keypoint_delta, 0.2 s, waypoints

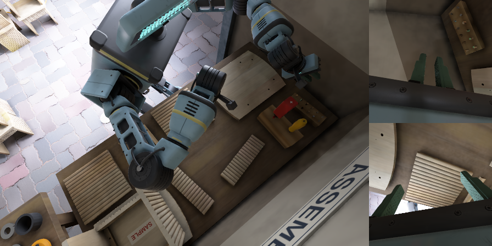R 49 680 298, 0 100 0, -35 0 -94, 110. L 458 645 406, 80 60 -4, -59 79 17, 19. Base. Camera 880, -6 94 33, 100 6 0

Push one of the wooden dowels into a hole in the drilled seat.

R500500500 L509505499485513500491516511 B500500500
